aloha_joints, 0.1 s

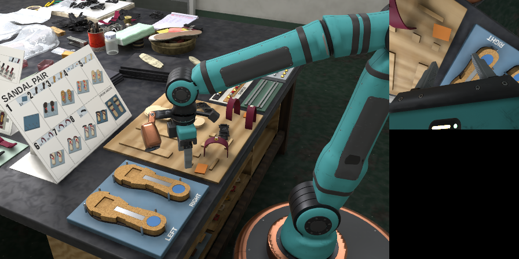R joints -23 -17 128 0 68 -17, 429 153 89, 0 0 -100, -63 77 0, 75. Camera -9 988 805, 36 -75 -55, -90 -43 -1
[-0.394, -0.296, 2.241, -0.002, 1.195, -0.292, 0.68]

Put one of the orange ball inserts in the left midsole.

[-0.326, -0.345, 2.305, -0.001, 1.181, -0.002, 0.64]
